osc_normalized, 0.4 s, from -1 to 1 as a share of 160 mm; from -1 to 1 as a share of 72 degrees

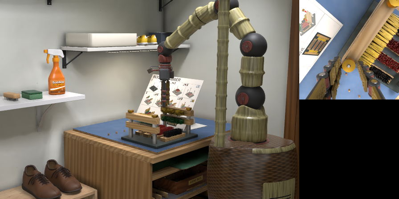R 496 198 174, 0 0 -100, -85 52 0, 37. Base. Camera -1406 1107 541, 91 -39 -17, -40 -92 1

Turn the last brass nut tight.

[-0.081, -0.034, 0.301, 0.000, 0.000, 0.000, 0.08, 0.000, 0.000, 0.000]
